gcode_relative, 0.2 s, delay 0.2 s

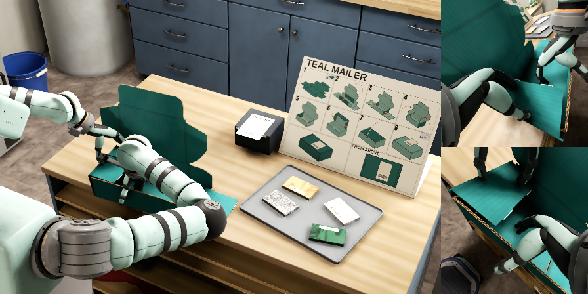R 451 -29 30, -37 17 -91, 93 15 -35, 81, tips 13 -10 103, 18 90 103, 5 80 105. L 510 62 87, -19 -26 -95, -82 57 1, 56, tips 12 -4 105, 18 -73 105, 3 -72 105. Base. Camera -512 -867 1178, 68 39 -62, 48 -88 -2

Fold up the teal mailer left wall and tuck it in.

T1 G91 G1 X-0.1 Y-0.7 Z-1.3
T1 M100 (thumb) 0.0 -1.0 -0.9
T1 M100 (index) 0.0 1.5 -0.8
T1 M100 (middle) -1.1 5.6 -1.7
T2 G91 G1 X-1.9 Y0.2 Z0.6 A0.6 B1.9 C1.5 S79.3
T2 M100 (thumb) 0.7 7.5 -1.7
T2 M100 (index) 0.1 -8.1 0.0
T2 M100 (middle) 0.2 -10.1 0.3
